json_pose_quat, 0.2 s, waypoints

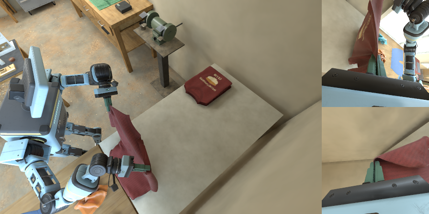R 716 -423 454, 90 -14 -40, -43 -27 -86, 2. L 531 -88 459, 0 -78 -63, -74 -43 53, 3. Base. Camera 821 -534 1215, -1 48 -88, 99 -12 -7
{"right": {"position": [0.716, -0.423, 0.454], "rotation": [0.282, -0.644, 0.537, -0.467], "gripper": 0.002}, "left": {"position": [0.531, -0.088, 0.459], "rotation": [0.395, 0.826, -0.362, 0.173], "gripper": 0.003}, "base": [0.000, 0.000, 0.000]}

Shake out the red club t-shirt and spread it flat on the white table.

{"right": {"position": [0.718, -0.429, 0.454], "rotation": [0.281, -0.644, 0.536, -0.468], "gripper": 0.000}, "left": {"position": [0.533, -0.093, 0.460], "rotation": [0.396, 0.826, -0.362, 0.174], "gripper": 0.000}, "base": [-0.002, 0.005, 0.000]}
